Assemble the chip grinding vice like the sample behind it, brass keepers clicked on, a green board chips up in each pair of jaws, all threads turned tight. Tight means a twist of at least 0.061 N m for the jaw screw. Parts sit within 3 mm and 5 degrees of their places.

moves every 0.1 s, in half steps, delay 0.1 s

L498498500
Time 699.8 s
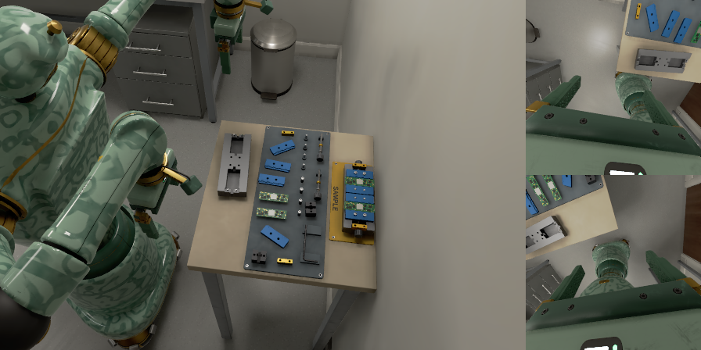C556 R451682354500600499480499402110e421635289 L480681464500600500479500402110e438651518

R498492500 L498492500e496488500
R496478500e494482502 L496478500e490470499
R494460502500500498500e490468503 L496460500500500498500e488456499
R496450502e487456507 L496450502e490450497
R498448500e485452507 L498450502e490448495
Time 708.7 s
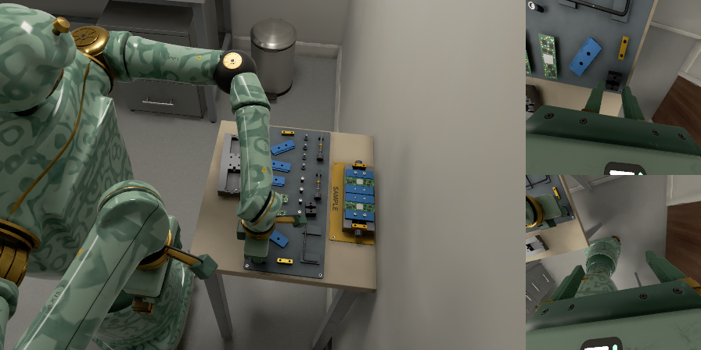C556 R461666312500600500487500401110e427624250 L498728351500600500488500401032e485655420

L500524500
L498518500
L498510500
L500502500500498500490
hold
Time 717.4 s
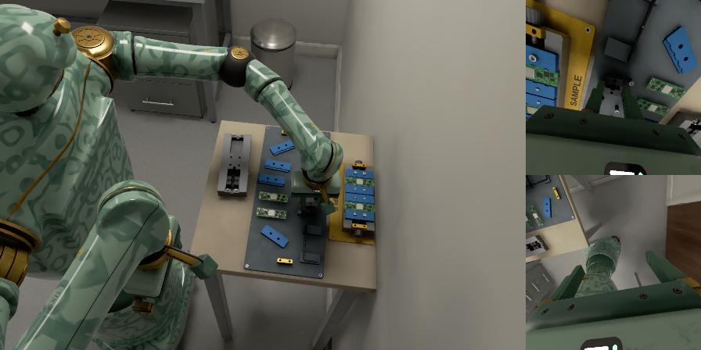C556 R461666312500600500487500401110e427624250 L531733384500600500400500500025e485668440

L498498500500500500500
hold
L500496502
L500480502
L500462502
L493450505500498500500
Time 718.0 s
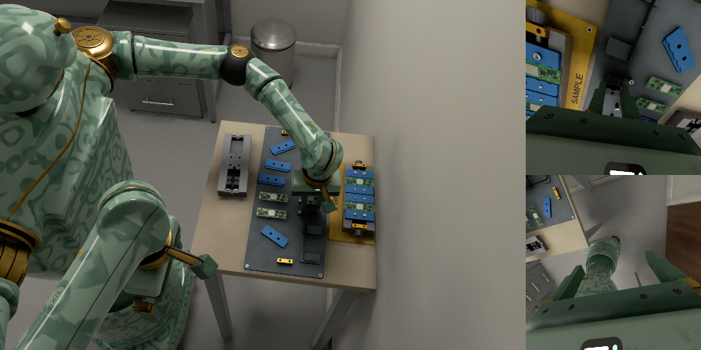C556 R461666312500600500487500401110e427624250 L531729384500600500400500500026e485666441

L484448514500492500500
L467460531500478500500
L449476551500462500500
L433488566500446502500
L423496575500432502500
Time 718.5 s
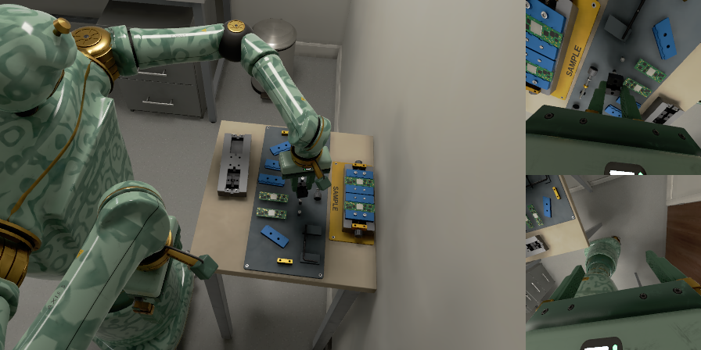C556 R461666312500600500487500401110e427624250 L520720395501600500404501473026e483658457

L421498577500420502500
L421498577500414502500
L419500576500414502500e451472581
L419500576500416502500
L421498577500422502500
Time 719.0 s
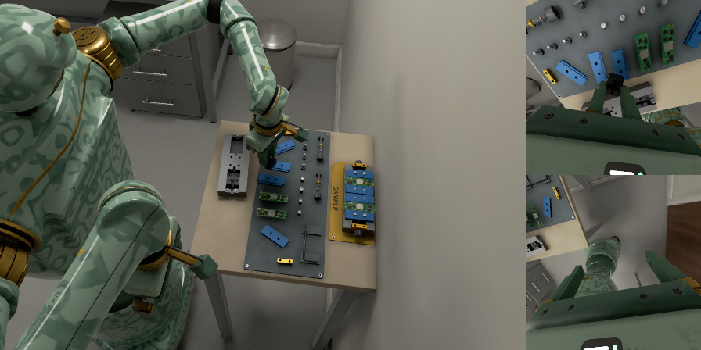C556 R461666312500600500487500401110e427624250 L499720416501600500452501412026e470651481

L423500575500430502500
L431502568500444502500
L443506556500460502500
L459514540502478502500
L476520525
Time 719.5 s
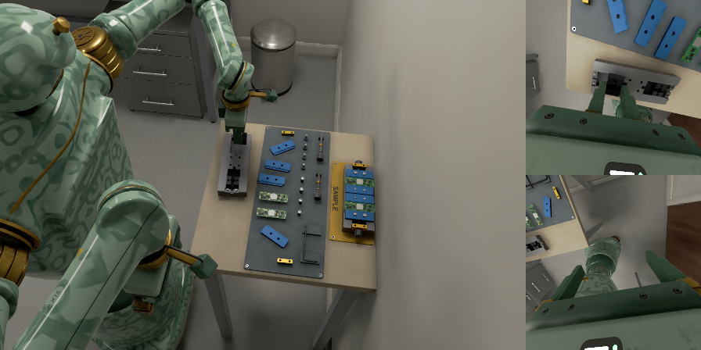C556 R461666312500600500487500401110e427624250 L483722433500600500495500400026e453652497

L488518510
L495512503
L500506502
L500504500
hold
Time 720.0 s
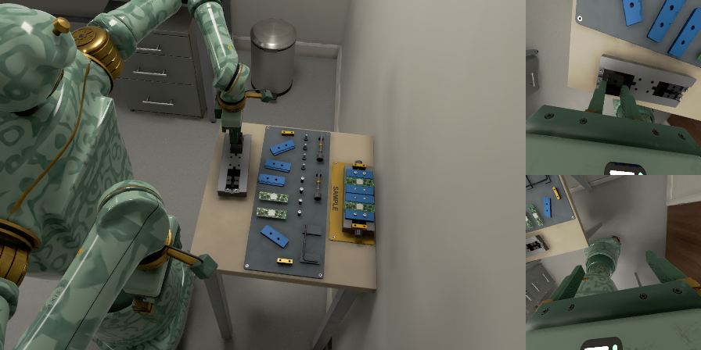C556 R461666312500600500487500401110e427624250 L481725434499600501495501400026e452654498

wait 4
L498500500
L498504500
L500506498498500502500
L500504498
L500504500
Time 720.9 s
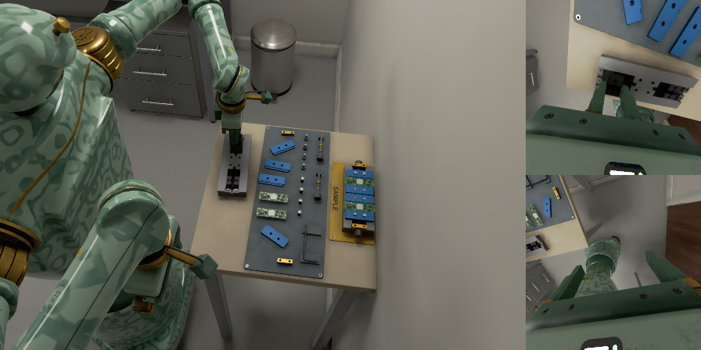C556 R461666312500600500487500401110e427624250 L482727434499600500495500400026e452654498

L500504500
L500504500
L498504500
L498502500
L498502500
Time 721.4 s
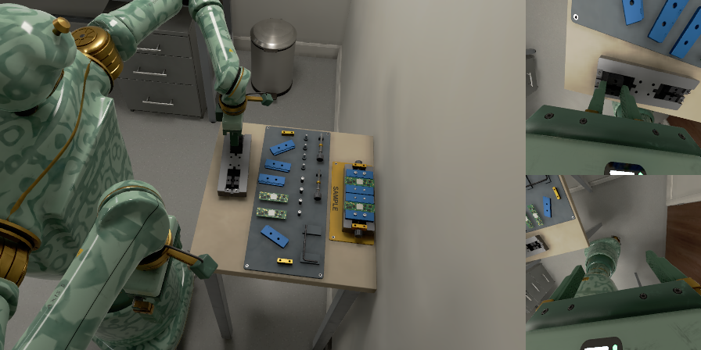C556 R461666312500600500487500401110e427624250 L482728434499600500495500400026e452655498

L498506500
L498508500
L498510500
L498510502
L498508502
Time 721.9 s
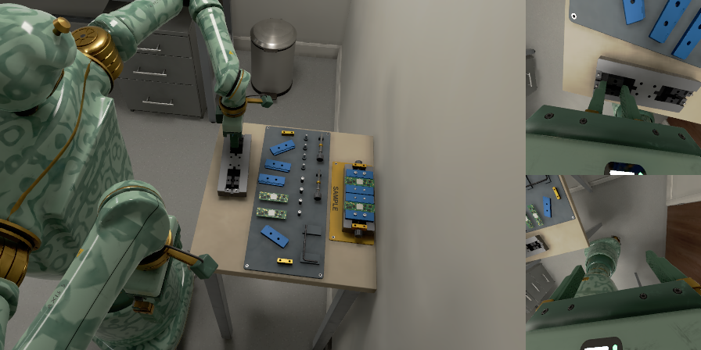C556 R461666312500600500487500401110e427624250 L482730434499600500495500400026e453656498

L498508500
L498508500
L498506500
L498504500
hold
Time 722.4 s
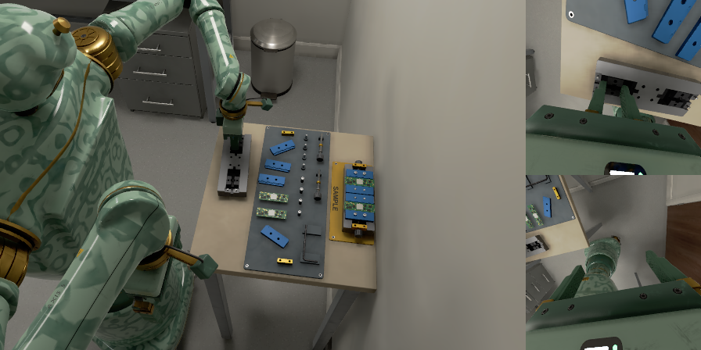C556 R461666312500600500487500401110e427624250 L482733434499600500495499400026e453657497

hold
L498500500500500502510
L498500500500500502503
L498500502
L500494502
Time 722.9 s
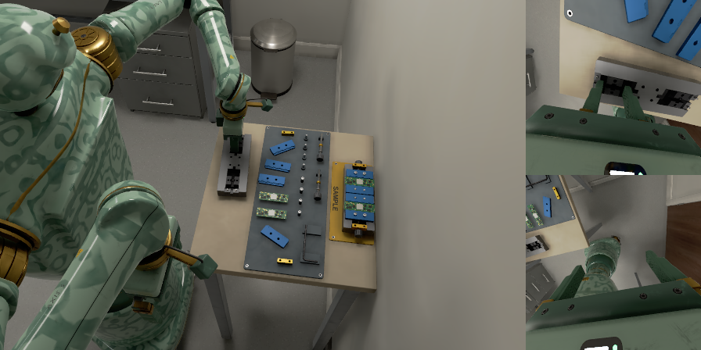C556 R461666312500600500487500401110e427624250 L482733434498600500495499400029e453657497

L500488500
L500472500
L504460499500502498496
L519462497500508500500
L535472493500518500500
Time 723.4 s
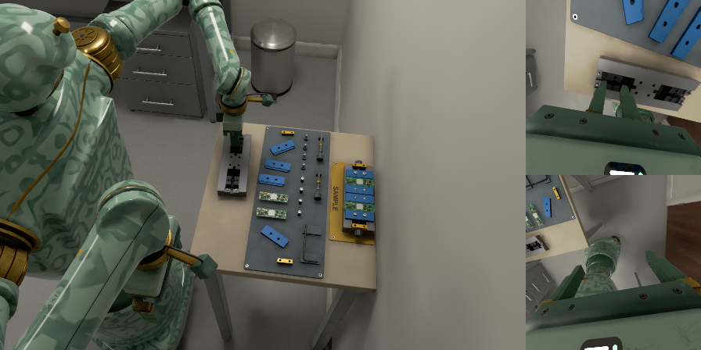C556 R461666312500600500487500401110e427624250 L482726434499600499494499400025e453654497

L556484489500536500500
L571492487500554500500
L579498486500568500500
L581500486500578498500
L581500487500582498500
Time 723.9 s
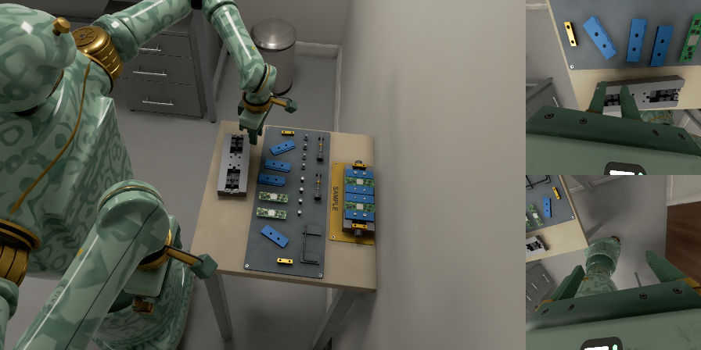C556 R461666312500600499487500401110e427624250 L500723430498600500449499414025e463654489

L579500486500584498500e539508458
L581500485500584498500
L581500487500582498500
L581500487500578498500
L581502487498570498500
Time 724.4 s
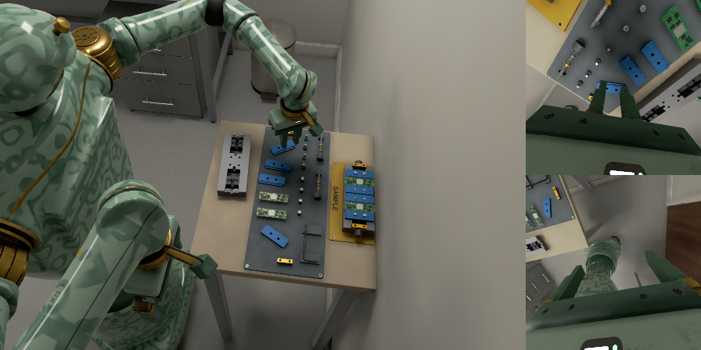C556 R461666312500600499487500401110e427624250 L523723426498600501403499476025e474658475

L571504487498552498500
L556508491501534496500
L539514494501518496500
L525518496
L512516498
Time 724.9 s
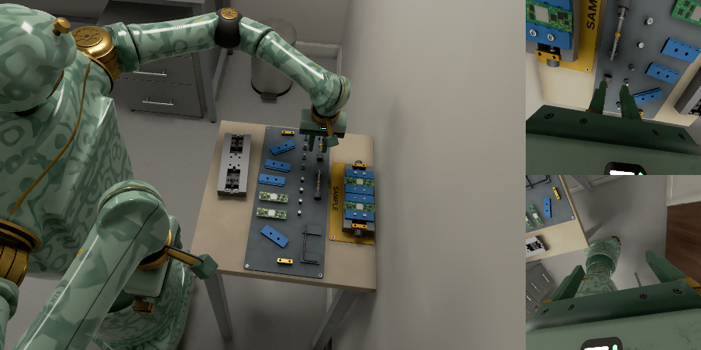C556 R461666312500600500487500401110e427624250 L538725423499600500401499512025e480663464

L504512501
L500508502
hold
L500502500
hold
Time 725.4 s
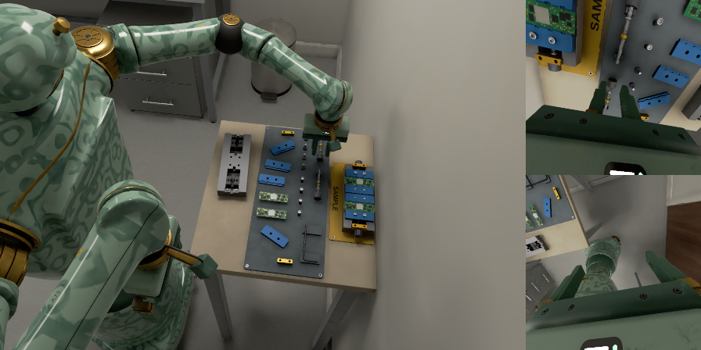C556 R461666312500600500487500401110e427624250 L540728423500600500401500512025e480664463

hold
hold
hold
L500512500500502500500
L500524500
L500528500
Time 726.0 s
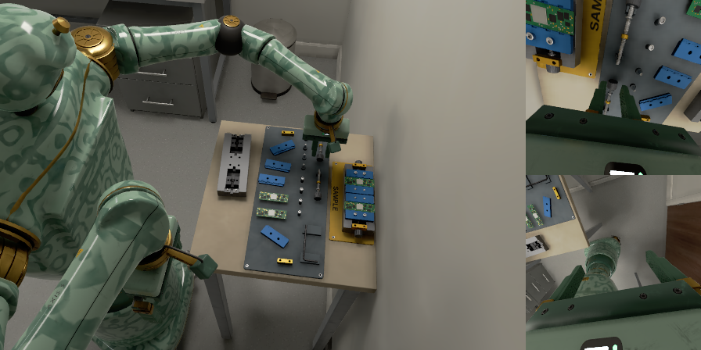C556 R461666312500600500487500401110e427624250 L540731423500600500401500513025e480665463

L500526500
L498516498
L498506500502500500484
hold
L500500500500500500500
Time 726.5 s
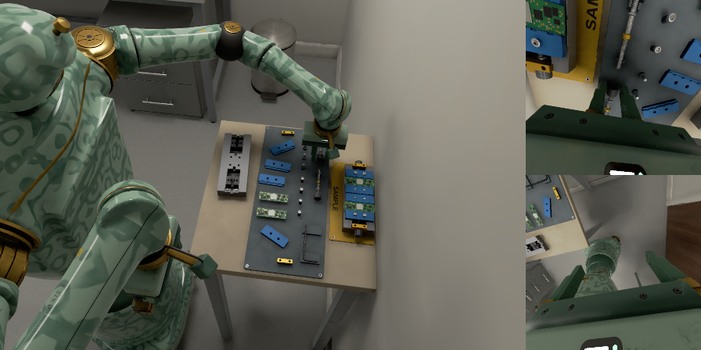C556 R461666312500600500487500401110e427624250 L540735423500600501401500513017e480668462

hold
L500496500
L500480500
L496460499
L485446494
L468444483
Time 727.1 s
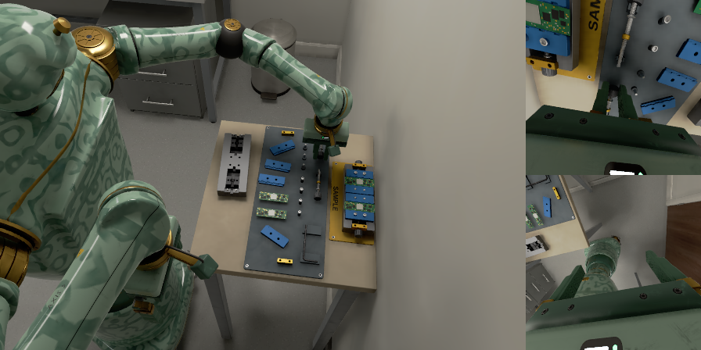C556 R461666312500600500487500401110e427624250 L539729422500600500401500513017e480664464

L440462468500498500500e489468529
L414482454
L403492448500496502500
L399498446498494502500
L397500445
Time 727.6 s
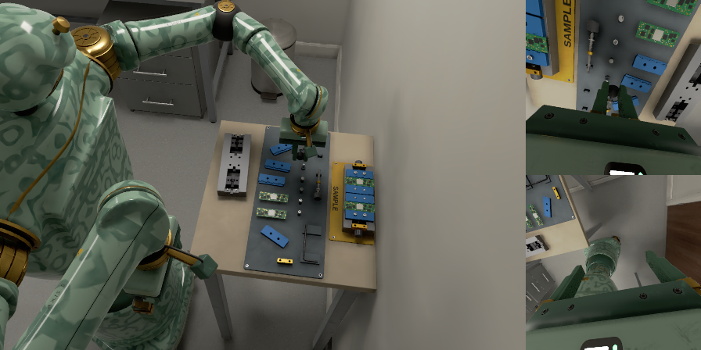C556 R461666312500600500487500401110e427624250 L520722412501600501401501510017e477658471

L397498445500496502500
L397498445500494502500
L397500445
L403504448499496504500
L412510452
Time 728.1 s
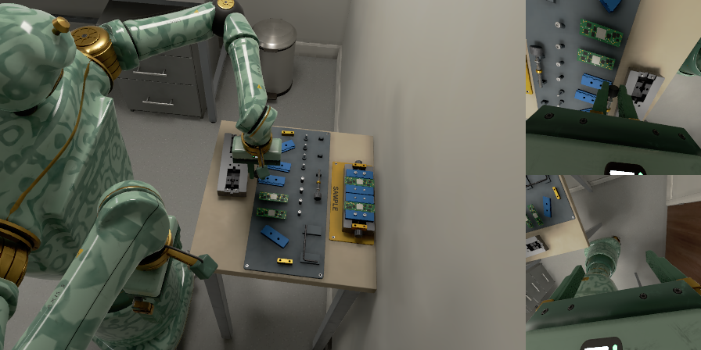C556 R461666312500600500487500401110e427624250 L492723398501600501400501506017e479656467

L439520466
L466526483498500500500
L485520494
L496512499
L498508500
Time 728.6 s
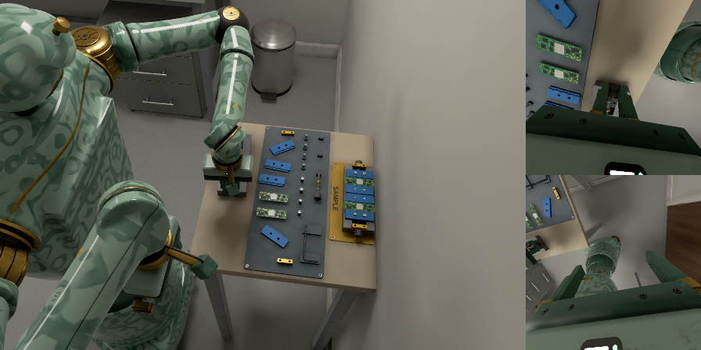C556 R461666312500600500487500401110e427624250 L481728392500600500400500505017e480659463

hold
L500502500
L500500500
hold
hold
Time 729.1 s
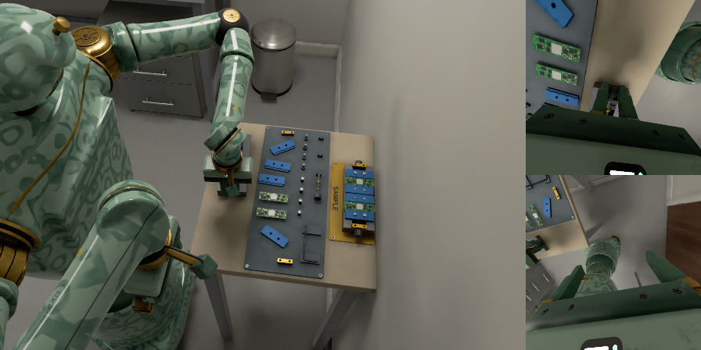C556 R461666312500600500487500401110e427624250 L480729392500600500400500505017e480659463

hold
L500500500
L498504502
L498508502
L498508500500498500500
L498508500
L498506500
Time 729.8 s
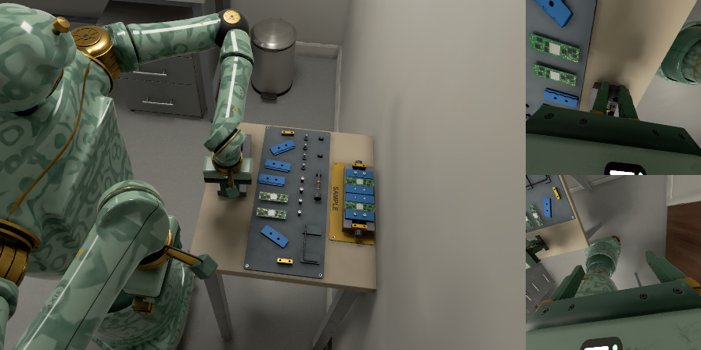C556 R461666312500600500487500401110e427624250 L480730392500600500400500504017e480661463

L500504500
L500504500
hold
L498502500
L498506500
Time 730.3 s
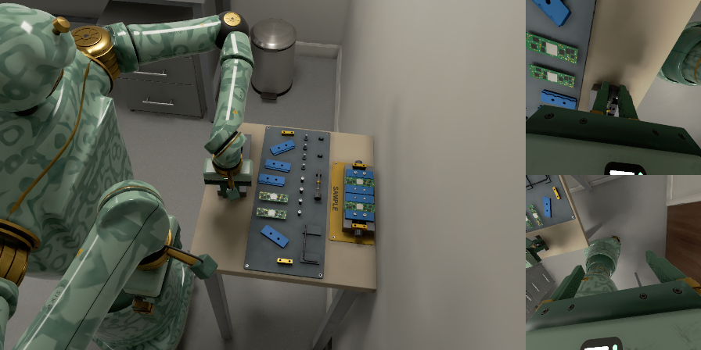C556 R461666312500600500487500401110e427624250 L480732392500600500400500504017e480661463

L500508502
L500508502
L498510500
L498508500
L500504500
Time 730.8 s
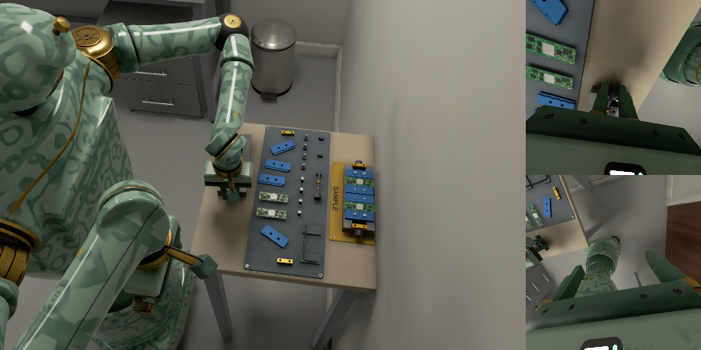C556 R461666312500600500487500401110e427624250 L480734392500600500400500504017e480663462

hold
hold
L498500500500500500510
L498500500500500500507
hold
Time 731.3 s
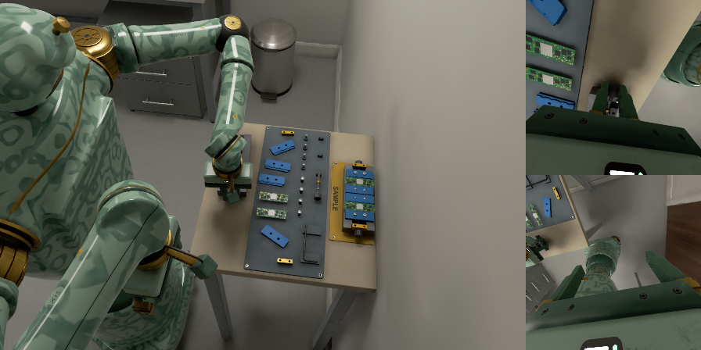C556 R461666312500600500487500401110e427624250 L480735392500600501400500504027e480663462

L500500502
L500498502
L500484500
L500470500
L500460500
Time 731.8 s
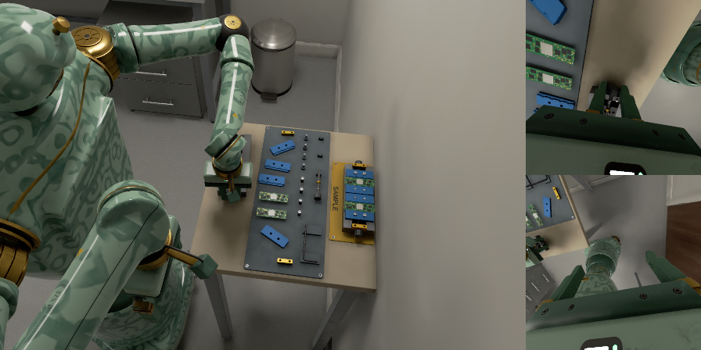C556 R461666312500600500487500401110e427624250 L480733392500600501400500504024e480661463

L508456499
L535460499500502500500
L563470500
L585486501500502500500
L597496501500504500500
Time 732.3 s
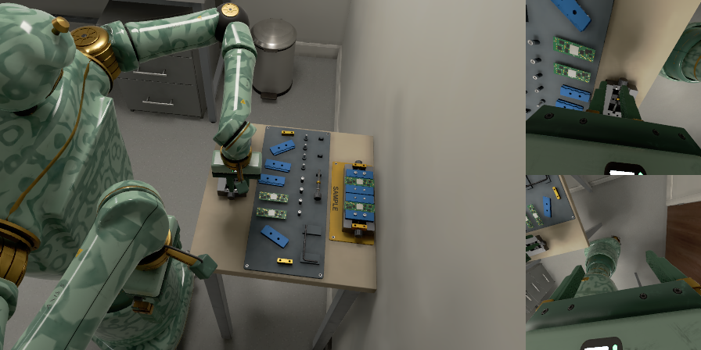C556 R461666312500600500487500401110e427624250 L490723392500600500400500505024e481656462

L605500502500504500500
L607500501500504498500
L605502500500506498500
L605502502500506498500
L599504501
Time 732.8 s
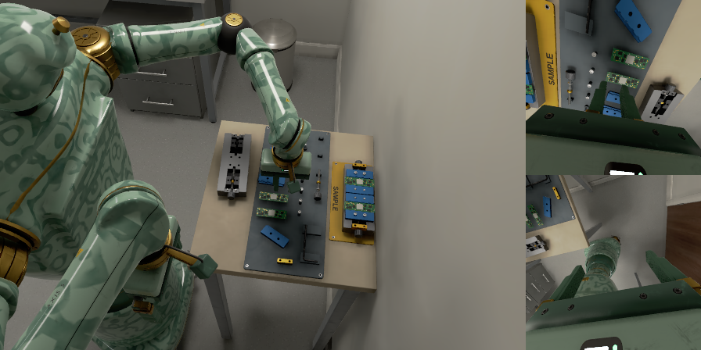C556 R461666312500600499487500401110e427624250 L519723391499600500400499510024e484659453

L587508502500502498500
L561516501
L534520501
L514518500
L504512499
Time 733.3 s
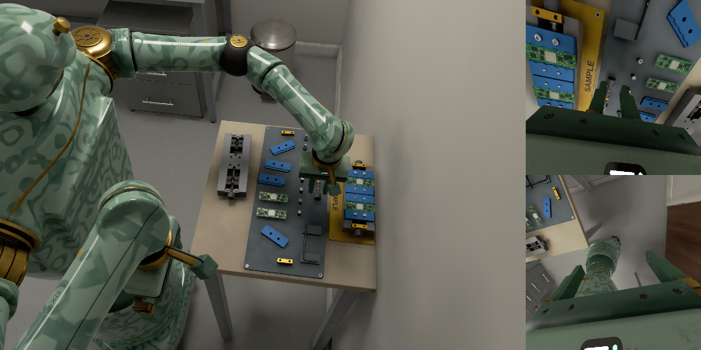C556 R461666312500600500487500401110e427624250 L536726392499600500401499511024e485664442

L500508500
hold
hold
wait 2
L500500500
hold
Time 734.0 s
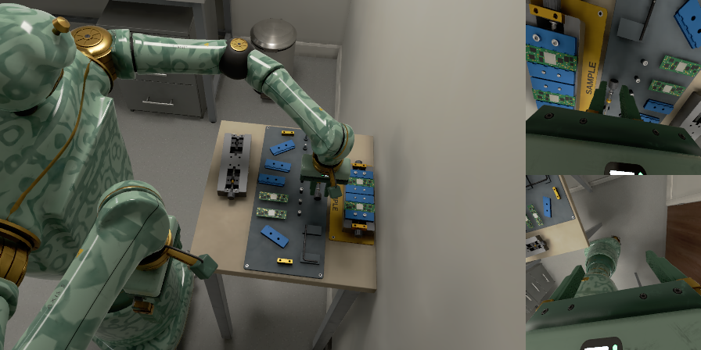C556 R461666312500600500487500401110e427624250 L537728391500600500401500511024e485664442

L498500500
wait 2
L498510502500502500500
L496520501
L496522501
L498520502
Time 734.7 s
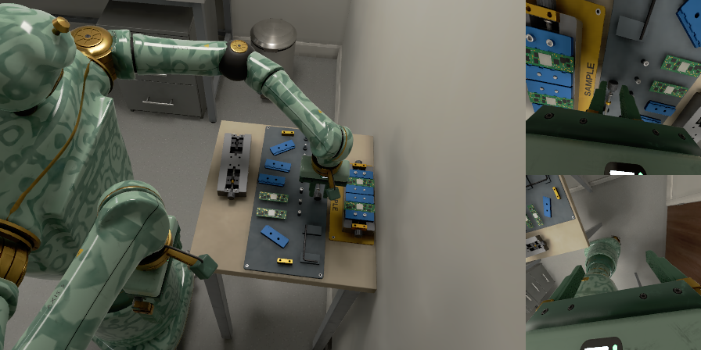C556 R461666312500600500487500401110e427624250 L536731392500600500401500512024e485666442

L500518502
L500514500
L500508500
L498502500500500498484
hold
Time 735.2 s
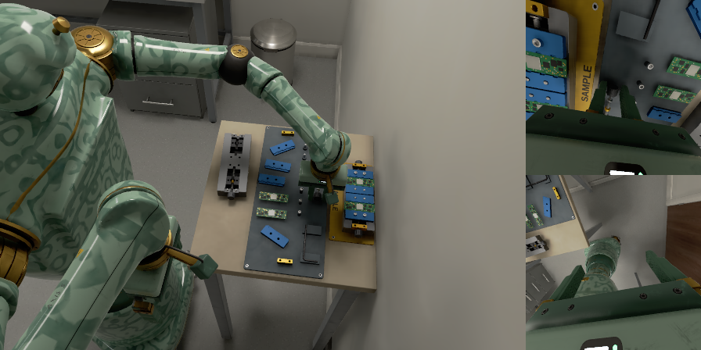C556 R461666312500600500487500401110e427624250 L536735392500600500401500512024e485668442

hold
hold
L500496500
L500480500
L498462502500502500500
L495452505500504500500
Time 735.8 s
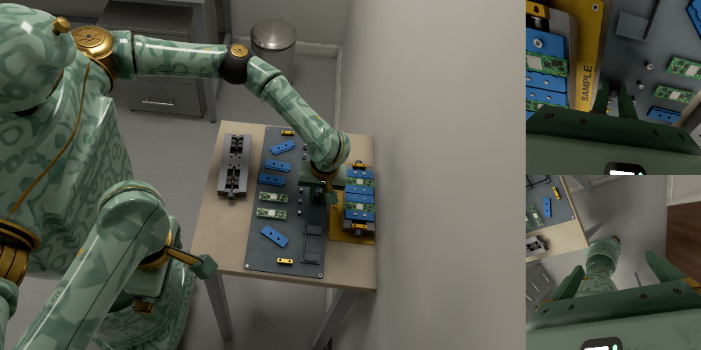C556 R461666312500600500487500401110e427624250 L536732392501600500401501512017e485666443

L491454509500508502500
L478462521500524502500
L464474535500542500500
L454486547500562500500e483492570
L447494552500580502500
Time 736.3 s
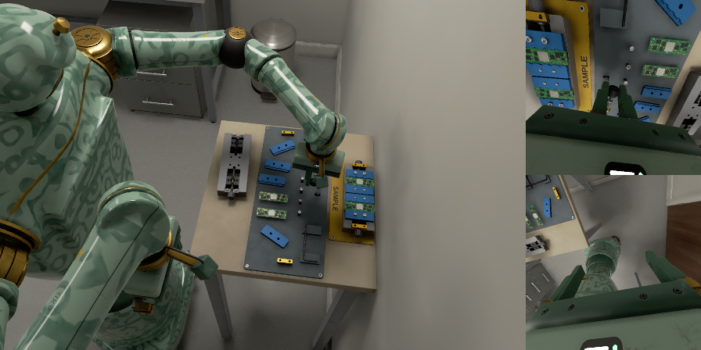C556 R461666312500600500487500401110e427624250 L530723398501600500407501536017e483662456

L447498552500588502500
L449500551502590500500
L450500547502592500500
L452500545500592502500
L457500544500590502500
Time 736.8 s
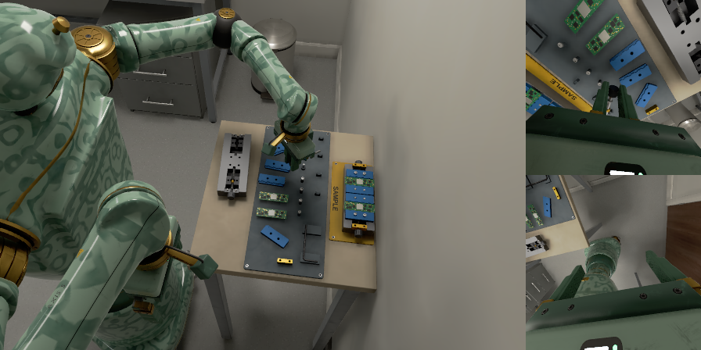C556 R461666312500600500487500401110e427624250 L516722411501600500465501594017e474665474

L457500544502590500500
L457500544502590500500
L457498544502592502500
L457498544500590502500
L454500545500590500500
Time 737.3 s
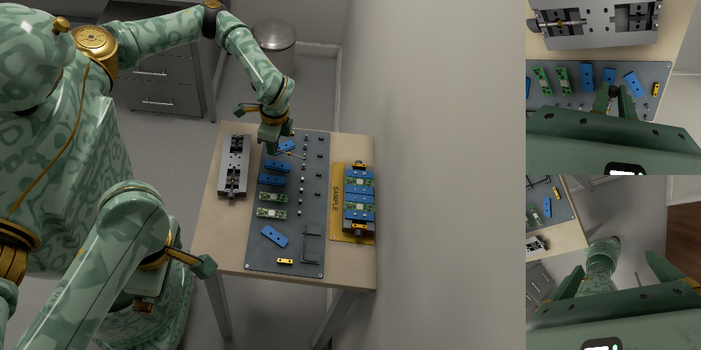C556 R461666312500600500487500401110e427624250 L505722424501600500550500587017e464669487

L452500547500590500500
L450498549502588502500
L447498552502586502500
L447500550500578502500
L462502538500554500500
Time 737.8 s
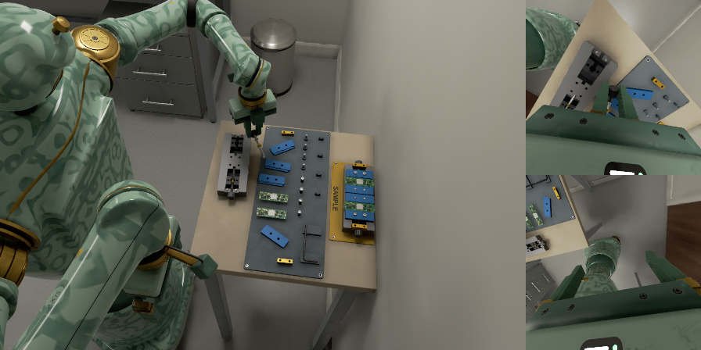C556 R461666312500600500487500401110e427624250 L491722437501600499598500521017e448668499

L476504523502528500500e469512517
L484504512502520502500e479542503
L486504510502516502500e474570498
L485510520500510500500e464574494
L482522522e460562496
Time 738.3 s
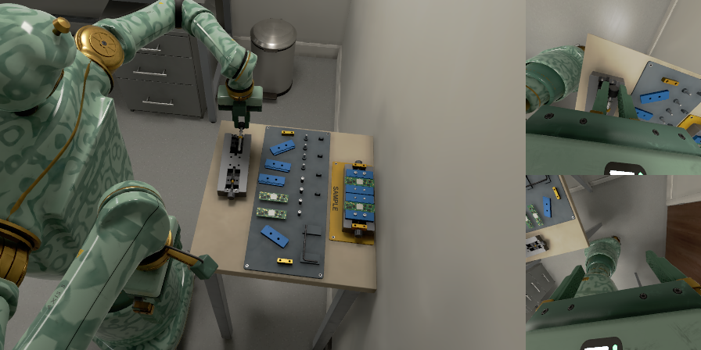C556 R461666312500600500487500401110e427624250 L485724443500600499600500495017e440680501

L488524514e471548493
L495518505e485532492
L498510500e495520493
L498506500e497514493
L500504500e499510496
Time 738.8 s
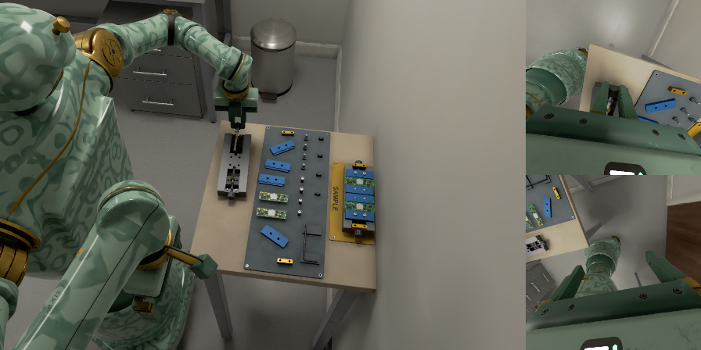C556 R461666312500600500487500401110e427624250 L483729446500600499600500494017e435688499

Le500506498
hold
hold
hold
hold
L498500500
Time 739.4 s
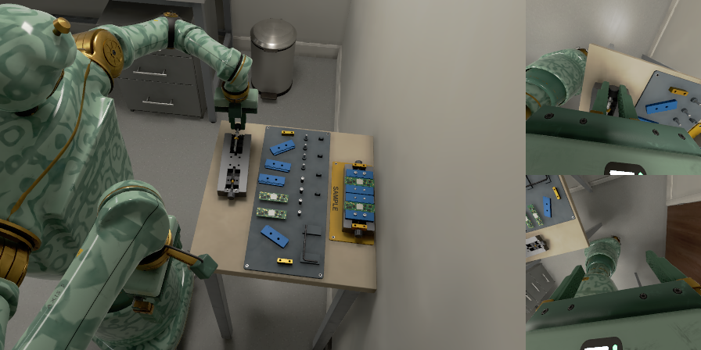C556 R461666312500600500487500401110e427624250 L483729446500600499600500494017e435689499

L498504498
L501506496500498498500
L500508498
L498508498
L500506500
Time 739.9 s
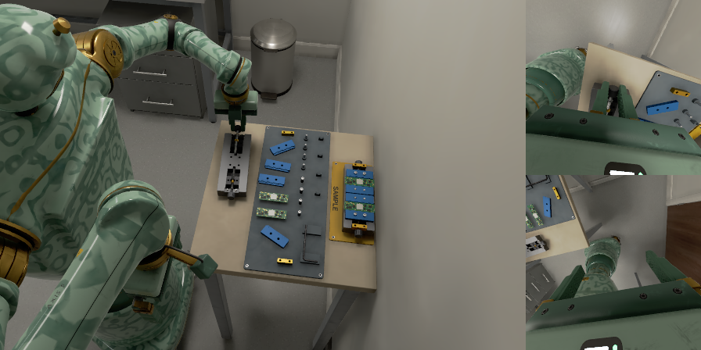C556 R461666312500600500487500401110e427624250 L483731445501600499600499495017e435691498

L500504500
hold
L498504500e495510495
L498504500e495512495
L500504500e495512495
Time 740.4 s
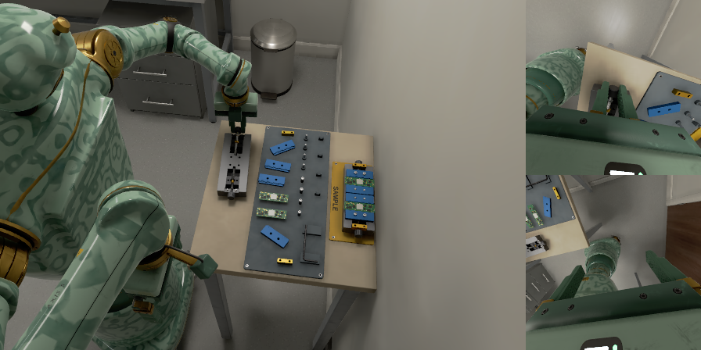C556 R461666312500600500487500401110e427624250 L483732445501600499600499495017e434692497

L500508500e495514493
L500510500e493516493
L498510500e493518491
L498508500e495516493
Le497512495
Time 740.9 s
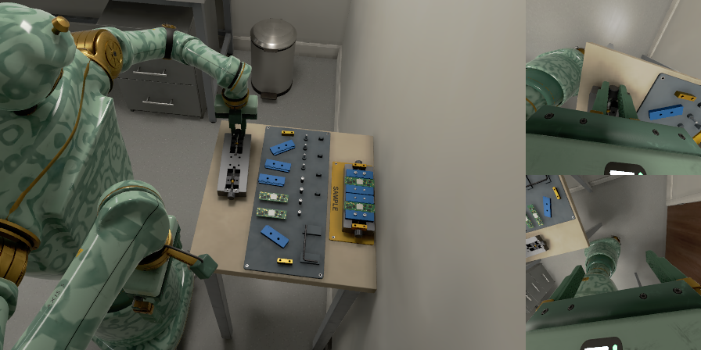C556 R461666312500600500487500401110e427624250 L483735445501600499600499496017e432697495

L500500500500500500500
hold
hold
L500500500500500500510
L500500500500500500507
L498498500
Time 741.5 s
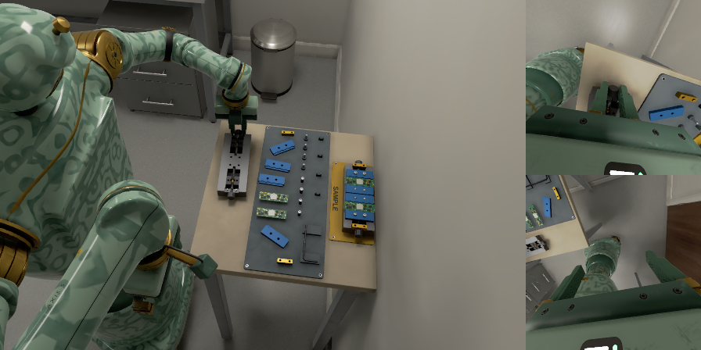C556 R461666312500600500487500401110e427624250 L483735445501600499600499496027e432698495

L498486500
L500472500
L501462496
L502458490500498500518
L508466477500490500500
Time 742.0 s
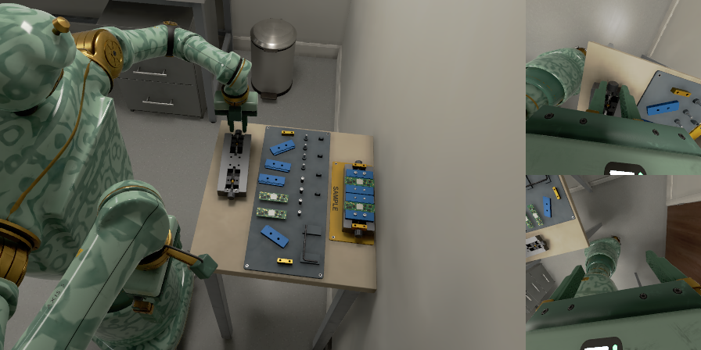C556 R461666312500600500487500401110e427624250 L483729444501600499600499496024e436692497

L514476462500478500500
L520488438498458500500
L525496419498442500500
L529498409498428500500
L529498409498418498500
